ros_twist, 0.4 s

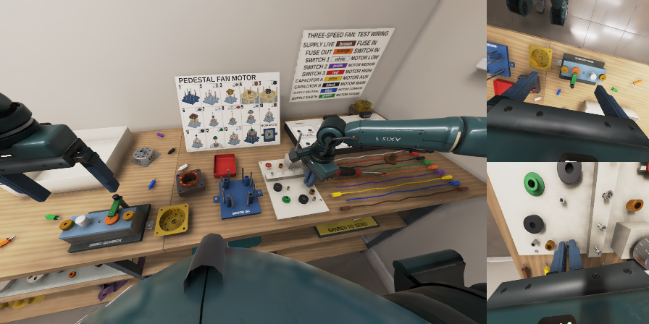R 417 -296 28, 0 -1 -100, 98 20 0, 7. L 334 260 230, 0 0 -100, 0 100 0, 110. Base. Head -10 45. Camera 110 -13 476, 70 -12 -71, -17 -99 0

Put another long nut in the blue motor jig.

right_twist: {linear: {x: 0.001, y: 0.005, z: 0.089}, angular: {x: 0.00, y: 0.00, z: 0.00}}
right_gripper: {position: 0.005}
left_twist: {linear: {x: 0.000, y: 0.000, z: 0.000}, angular: {x: 0.00, y: 0.00, z: 0.00}}
left_gripper: {position: 0.110}
cmd_vel: {linear: {x: 0.000, y: 0.000}, angular: {z: 0.000}}
head: {pan: 0.00, tilt: 0.00}
